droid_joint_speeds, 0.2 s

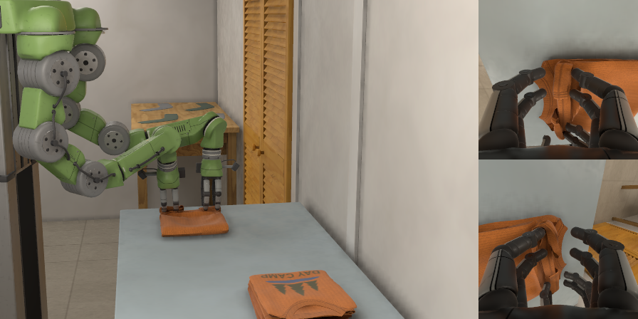R joints -52 -12 47 73 165 105 101, 319 225 836, -3 45 -89, -16 88 45, 37, tips 19 -26 147, 18 26 147, -18 26 147, -18 -26 147. L joints 11 -27 75 54 136 131 -138, 447 253 823, -3 -6 -100, 17 -98 5, 37, tips 19 26 147, 18 -27 147, -18 -26 146, -18 27 147. Torso joints 697. Base. Camera 581 -1880 1425, -2 98 -21, 100 2 0

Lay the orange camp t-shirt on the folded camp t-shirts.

[0.00, 0.20, -0.41, 0.33, -0.08, 0.16, -0.04, 0.71, 0.000, 0.000, 0.000, 0.000, 0.000, 0.000, 0.000, 0.000, 0.000, 0.000, 0.000, 0.000, -0.01, -0.19, 0.53, -0.54, 0.18, -0.31, 0.20, 0.71, 0.000, 0.000, 0.000, 0.000, 0.000, 0.000, 0.000, 0.000, 0.000, 0.000, 0.000, 0.000, -0.004, 0.000, 0.000, 0.00]
